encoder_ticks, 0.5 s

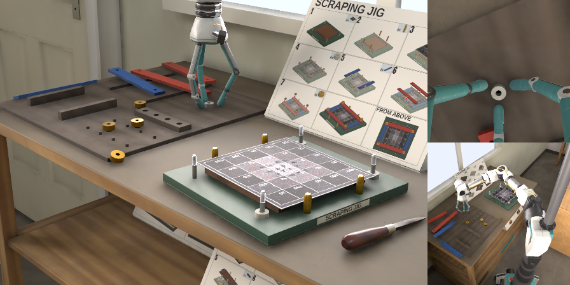R joints 101 62 -118 87 96 -71 -75, 582 -500 21, -1 0 -100, -13 99 0, 38, tips 0 -25 199, 22 13 199, -22 13 199. Torso joints 374. Base. Camera -891 -947 508, 90 26 -36, 28 -96 0
3199,2757,700,3033,3135,1242,1189,38,0,-25,199,22,13,199,-22,13,199,374,0,0,2048

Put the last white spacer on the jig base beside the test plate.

3198,2757,700,3034,3135,1243,1190,27,0,-19,199,17,9,199,-18,10,199,374,0,0,2048
